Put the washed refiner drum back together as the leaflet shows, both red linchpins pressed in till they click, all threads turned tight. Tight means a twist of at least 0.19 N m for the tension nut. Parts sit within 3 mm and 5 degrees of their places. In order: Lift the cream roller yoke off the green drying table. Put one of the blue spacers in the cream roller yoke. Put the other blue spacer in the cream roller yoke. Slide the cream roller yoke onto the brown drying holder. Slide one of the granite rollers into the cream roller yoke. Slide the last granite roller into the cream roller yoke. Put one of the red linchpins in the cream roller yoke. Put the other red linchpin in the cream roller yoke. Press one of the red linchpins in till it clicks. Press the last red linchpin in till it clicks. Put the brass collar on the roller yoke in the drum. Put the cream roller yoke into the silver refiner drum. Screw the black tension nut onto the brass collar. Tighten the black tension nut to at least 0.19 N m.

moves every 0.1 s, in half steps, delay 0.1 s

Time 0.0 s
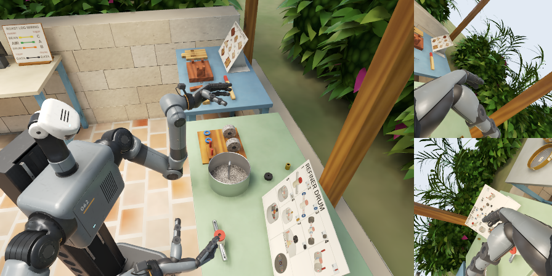C542 R491667337533493594587540472096t517487622i529606624m506607625r482607621e382696258 L518634462598507479479499402096t517513622i529394624m506393625r482393621e457721443

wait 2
Lr501511502
Lr504542495
Lr505562468
Lr503550450
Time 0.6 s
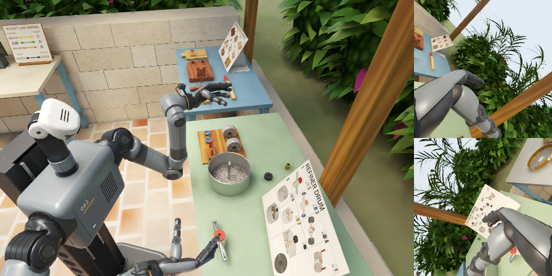C542 R491667337533493594587540472096t517487622i529606624m506607625r482607621e382696258 L518634462598507479479499402096t517513622i529394624m506393625r485425620e457721443

Lr501522458
hold
Lr500501493
Lr500499495
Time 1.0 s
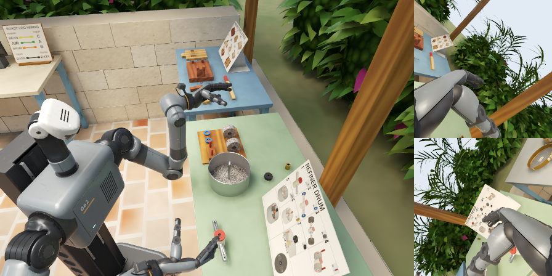C542 R491667337533493594587540472096t517487622i529606624m506607625r482607621e382696258 L518634462598507479479499402096t517513622i529394624m506393625r487461571e457721443

hold
Rr501490501
Rr504458495
Rr505437468
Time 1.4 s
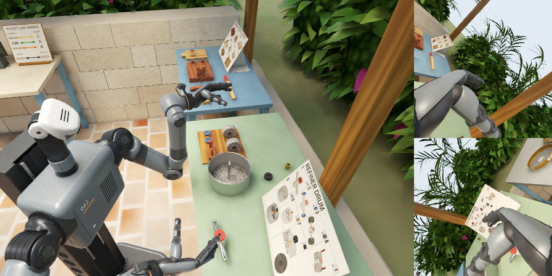C542 R491667337533493594587540472096t517487622i529606624m506607625r483599622e382696258 L518634462598507479479499402096t517513622i529394624m506393625r487460567e457721443

Rr503451449
Rr501479456
Rr500497478
Rr500500492
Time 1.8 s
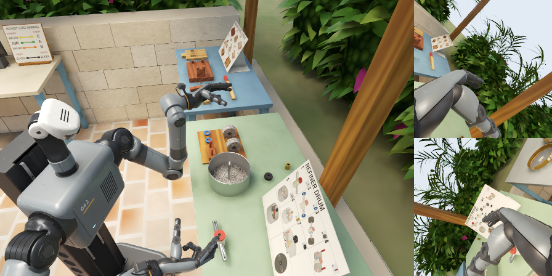C542 R491667337533493594587540472096t517487622i529606624m506607625r487540571e382696258 L518634462598507479479499402096t517513622i529394624m506393625r487460567e457721443

Rr500500497
L501500498506502502500
L504500493513506506500
L505502489520510510500
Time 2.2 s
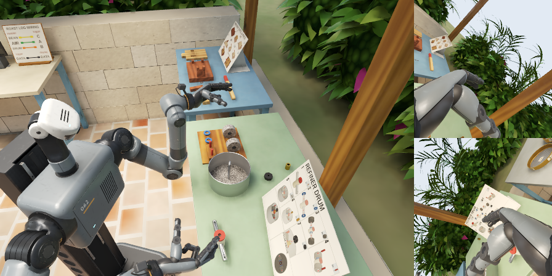C542 R491668337533493594587540472096t517487622i529606624m506607625r487540567e382696258 L518634461597509478478502402096t517513622i529394623m506393625r487460567e457721444

L507502485526512512500
L507502483529514513500
L510502482531514514500
L509502484529514513500
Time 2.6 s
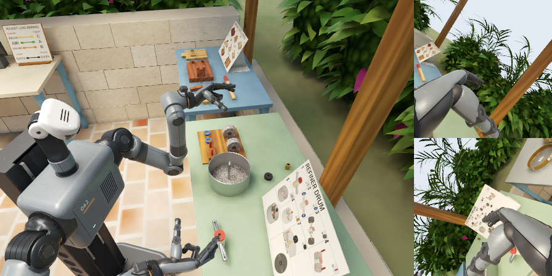C542 R491668337533493594587540472096t517487622i529606624m506607625r487540567e382696258 L520635458593523473468519407096t517513622i529394623m506393625r487460567e457720449

L507502483529514513500
L508500481529514513500
L510502482529514513500
L510502482529514513500
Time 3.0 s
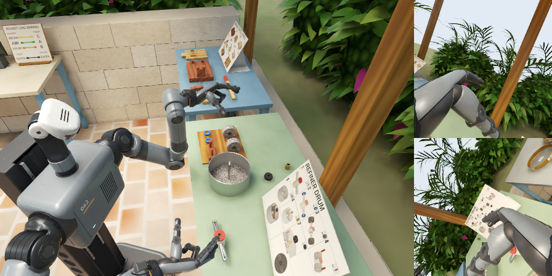C542 R491668337533493594587540472096t517487622i529606624m506607625r487540567e382696258 L521636454587540470456535417096t517513622i529394623m506393625r487460567e458717454

L508502481529514513500e505478531
L508502481529514513500
L510502482529512513500
L510500480529514513500
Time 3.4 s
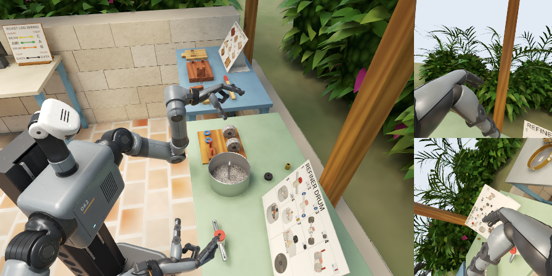C542 R491668337533493594587540472096t517487622i529606624m506607625r487540567e382696258 L523637450579555473444547432096t517513622i529394623m506393625r487460567e459713461

L508502480529514513500
L510502480529514513500
L510502480529514513500
L508502480529514513500
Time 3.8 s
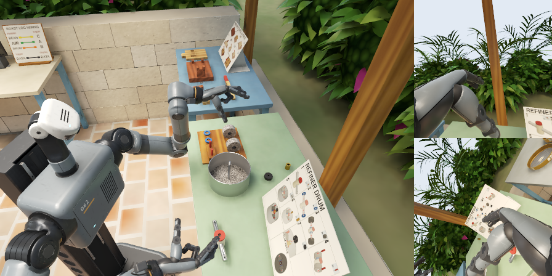C542 R491668337533493594587540472096t517487622i529606624m506607625r487540567e382696258 L525638446570569480432554450096t517513622i529394623m506393625r487460567e461707465

L508502480529514513500
L508502480527514513500
L510504480527514513500
L510504480529514513500
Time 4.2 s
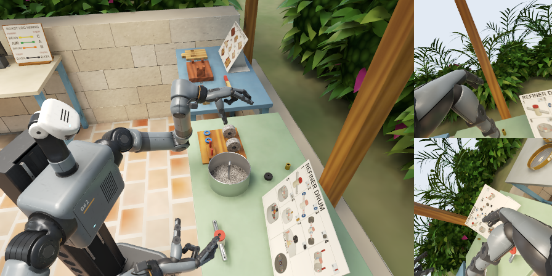C542 R491668337533493594587540472096t517487622i529606624m506607625r487540567e382696258 L527640442560579489422555470096t517513622i529394623m506393625r487460567e464700468

L508504480529512513500
L508502481526512512500
L507502483520510510500
L503500490513506506500
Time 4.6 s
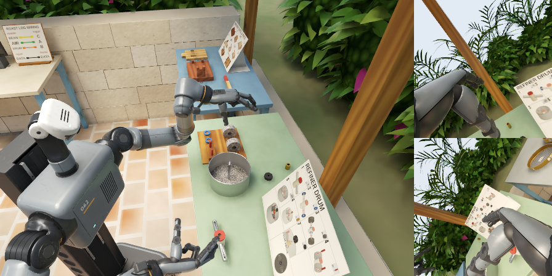C542 R491668337533493594587540472096t517487622i529606624m506607625r487540567e382696258 L529641438551586502415551489096t517513622i529394623m506393625r487460567e466694470

L501500498
L500500500
hold
hold
R500496500 L500496500
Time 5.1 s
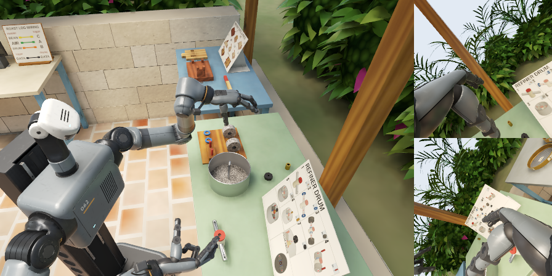C542 R491668337533493594587540472096t517487622i529606624m506607625r487540567e382696258 L529641437550587504414550492096t517513622i529394623m506393625r487460567e467692471

R500486500e500486500 L500486500e497486503
R500474500e497474501 L500474500e497474503
R497464501e497462501 L497464501e497464501
R497454501e501456498 L498454499e502456501
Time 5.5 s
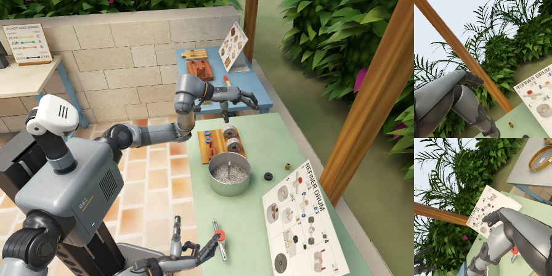C542 R491663337533493594587540472096t517487622i529606624m506607625r487540567e382693258 L529637437550587504414550492096t517513622i529394623m506393625r487460567e467688471

R500448500e503452497 L500448500e504450499
R501450498e503454499 L500450500e504452499
R501456498e500458500 L500456500e500458500
R500456500e500458500 L500456500e500458500
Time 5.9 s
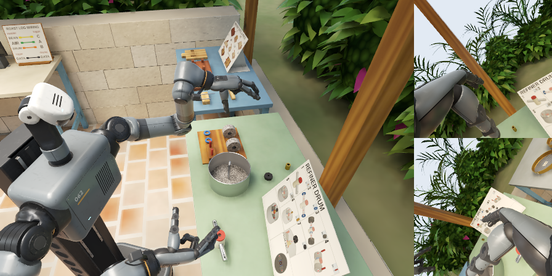C542 R491652337533493594587540472096t517487622i529606624m506607625r487540567e383683258 L529626437550587504414550492096t517513622i529394623m506393625r487460567e467678471

R499456502e500456500 L500456500e500458500
R499460502e500458500 L498460499e498460499
R500458500e500458500 L498458499e500460500
R500458500e500460500 L500458500e500460500
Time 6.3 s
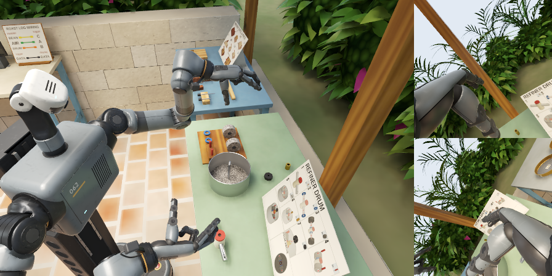C542 R491643337533493594587540472096t517487622i529606624m506607625r487540567e383673258 L529616437550587504414550492096t517513622i529394623m506393625r487460567e467668471

R500460500e500460500 L500458500e499460502
R500462500e498460499 L500462500e499462502
R498462499e498460499 L500462500e500462500
R498460499e500462500 L500462500e500462500
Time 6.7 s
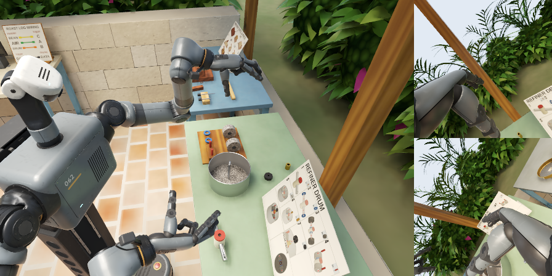C542 R491634337533493594587540472096t517487622i529606624m506607625r487540567e383664258 L529607437550587504414550492096t517513622i529394623m506393625r487460567e467659471

R500466500e499466502 L500466500e497466501
R500476500e497472503 L500476500e493476502
Re495484503
hold
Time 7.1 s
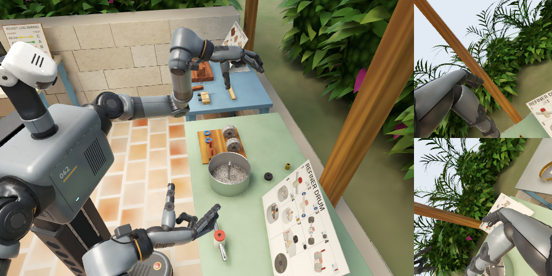C542 R491627337533493594587539472096t517487622i529606624m506607625r487540567e383656258 L529601437550587504414550492096t517513622i529394623m506393625r487460567e467652471

hold
hold
hold
hold
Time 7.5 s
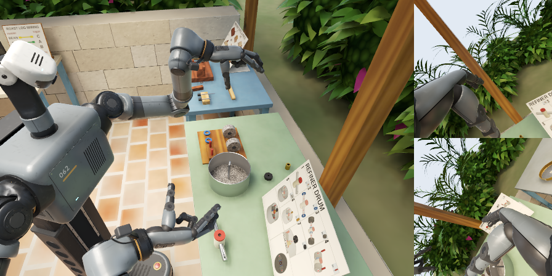C542 R491628337533493594587540472096t517487622i529606624m506607625r487540567e382656258 L529601437550587504414550492096t517513622i529394623m506393625r487460567e466652471

B500500503
B500500509
B500500517
B500500524
L499500504 B500500531
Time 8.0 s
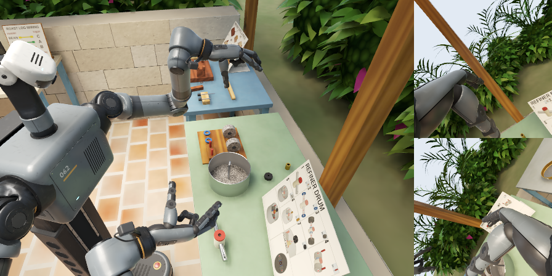C542 R492628339531493595588540474096t517487622i529606624m506607625r487540567e385656259 L528601440549587505414550490096t517513622i529394623m506393625r487460567e464652473

R501498504 B500500537
L499498504 B500500543
B500500548
L499500502 B500500553
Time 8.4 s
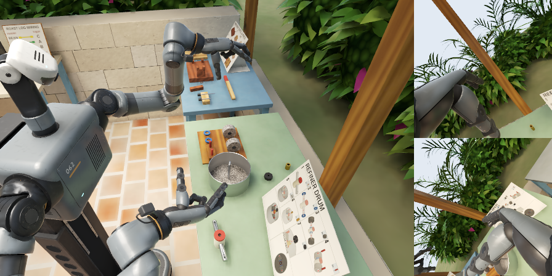C542 R496627353521493598590540484096t517487622i529606624m506607625r487540567e399656260 L521601457549587511415550481096t517513622i529394623m506393625r487460567e454652482

B500500559
R501500503 L499500502 B500500564
B500500568
B500500572
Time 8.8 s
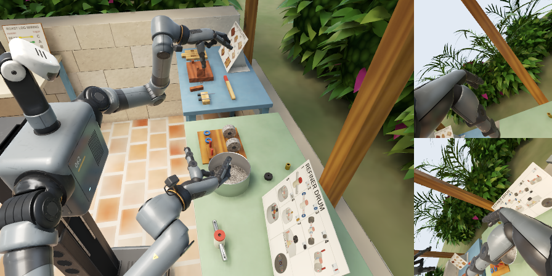C542 R500628375503493600592540500096t517487622i529606624m506607625r487540567e421656267 L505601482546587519420550466096t517513622i529394623m506393625r487460567e435652495

B500500575
B500500578
L497498500 B500500581
B500500582
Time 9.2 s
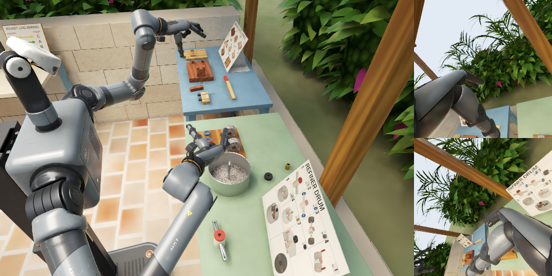C542 R499628403480493598589540521096t517487622i529606624m506607625r487540567e447656280 L480601509540587529430550449096t517513622i529394623m506393625r487460567e409652505

B500500583
L498500501 B500500584
B500500584
B500500583
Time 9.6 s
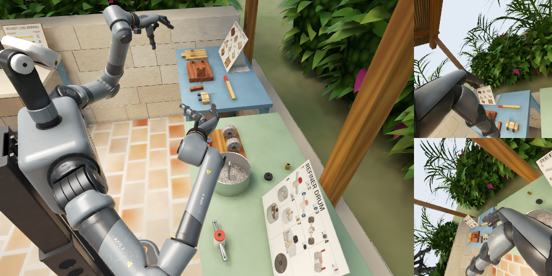C542 R490628434456493590581540543096t517487622i529606624m506607625r487540567e470656301 L445601531532587538445550433096t517513622i529394623m506393625r487460567e377652510

B500500582
B500500580
B500500577
B500500574
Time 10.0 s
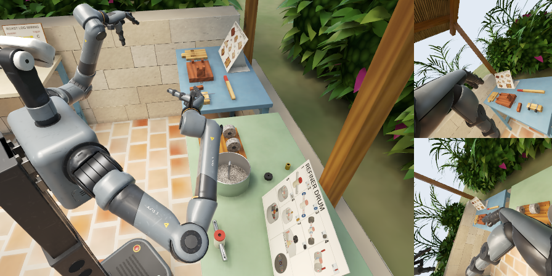C542 R474628461435493576568540562096t517487622i529606624m506607625r487540567e488656327 L406601544521587545464550421096t517513622i529394623m506393625r487460567e346652506

B500500571
B500500567
R500500498 B500500562
L502498498 B500500556
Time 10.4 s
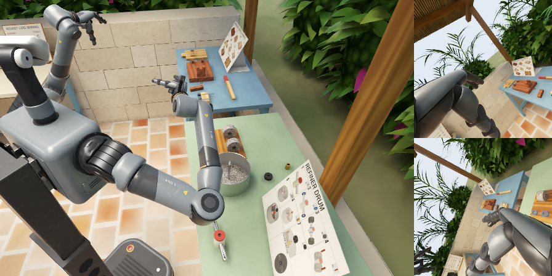C542 R455628480420493560553540575096t517487622i529606624m506607625r487540567e498656353 L370601547511587549482550415096t517513622i529394623m506393625r487460567e320652496

B500500551
B500500545
R502500498 B500500540
L502500500 B500500534
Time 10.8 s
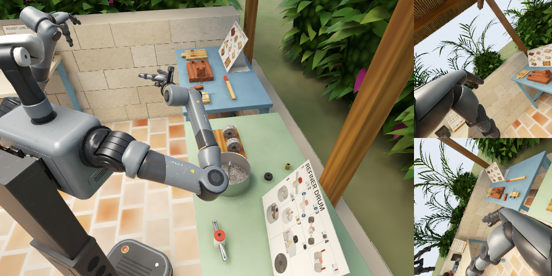C542 R438628492412493546540540583096t517487622i529606624m506607625r487540567e501656373 L344601543503587550496550413096t517513622i529394623m506393625r487460567e303652486

B500500527
B500500520
R502500499 L502500499 B500500513
L504500499 B500500507
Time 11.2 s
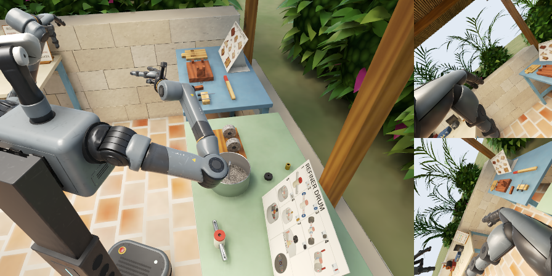C542 R429628497408493538533540586096t517487622i529606624m506607625r487540567e502656384 L331601540499587550503550413096t517513622i529394623m506393625r487460567e294652479

B503500502
B512500500
R501500502 B525500499
L503504511 B536500499
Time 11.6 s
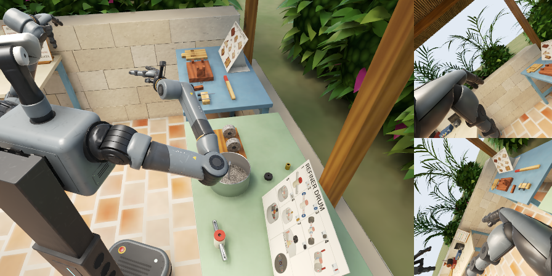C542 R428627498407493537532539586096t517487622i529606624m506607625r487540567e502656388 L329600540498587550505550414096t517513622i529394623m506393625r487460567e293652480

B546500500
B553500500
B558500500
B560500500
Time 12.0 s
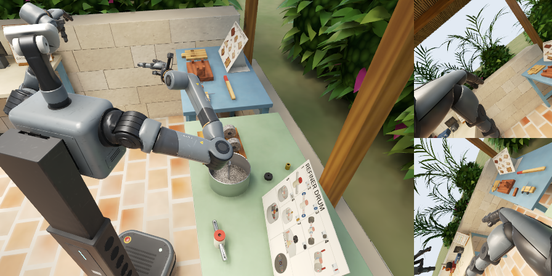C542 R434628518408493537532540586096t517487622i529606624m506607625r487540567e508656406 L335601560498587550504550413096t517513622i529394623m506393625r487460567e299652499

B560500500
B557500500
B552500500
B544500500
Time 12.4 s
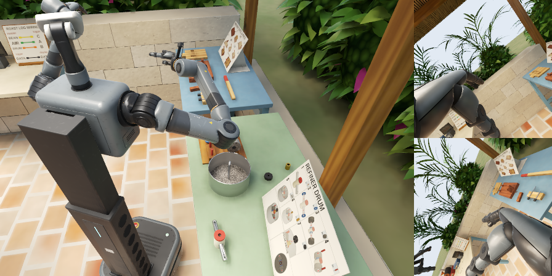C542 R442628543407493537532540586096t517487622i529606624m506607625r487540567e516656431 L343601586498587550504550413096t517513622i529394623m506393625r487460567e307652524

B535500500
B524500500
B511500500
B502500497
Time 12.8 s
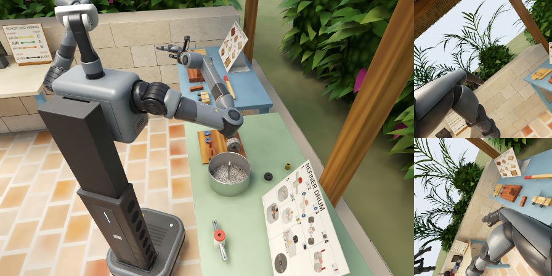C542 R447628559407493537532540586096t517487622i529606623m506607625r487540567e520656447 L348601602498587549504549413096t517513622i529394623m506393625r487460567e311652539

B499500489
B499500477
R504502501 B500500465
R507504504 L509502506 B500500456
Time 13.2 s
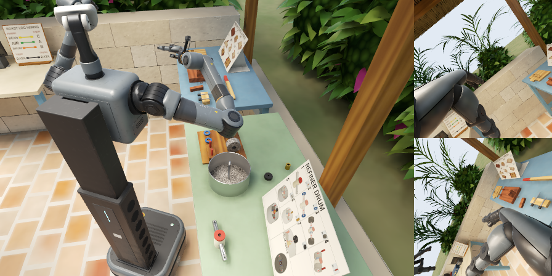C542 R449627556409493540534539585096t517487622i529606623m506607625r487540567e520656443 L352600602500587550502550413096t517513622i529394623m506393625r487460567e314652542

B500500448
R503498496 B500500441
B500500434
L500498496 B500500429
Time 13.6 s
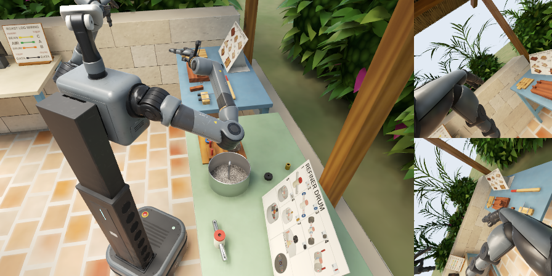C542 R467628547416493554547540579096t517487622i529606623m506607625r487540567e518656423 L378601608507587549488550414096t517513622i529394623m506393625r487460567e330652554

B500500425
B500500422
R502500500 B500500421
B500500421
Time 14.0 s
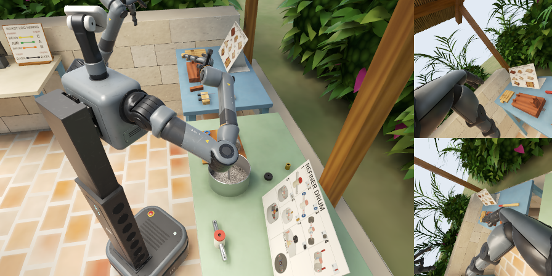C542 R488628528430493571564540566096t517487622i529606623m506607625r487540567e510656396 L415601607518587546469550419096t517513622i529394623m506393625r487460567e356652565

B500500423
B500500427
B500500432
B500500439
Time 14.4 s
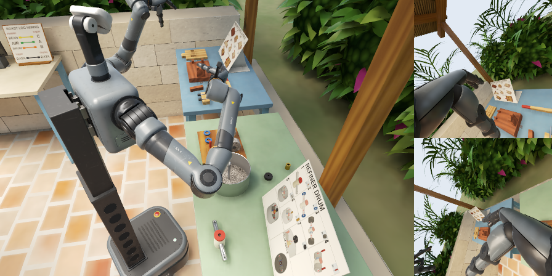C542 R504627504449493586577540550096t517487622i529606623m506607625r487540567e495656370 L452601597528587541451550428096t517513622i529394623m506393625r487460567e386652571

B500500447
L496500502 B500500455
R498500501 B500500464
R498500504 B500500474
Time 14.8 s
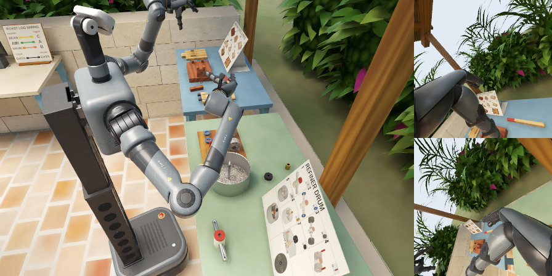C542 R513627484464493593585540536096t517487622i529606623m506607625r487540567e481656354 L477601586535587536440550438096t517513622i529394623m506393625r487460567e407652571

L497500502 B500500484
L496500505
hold
hold
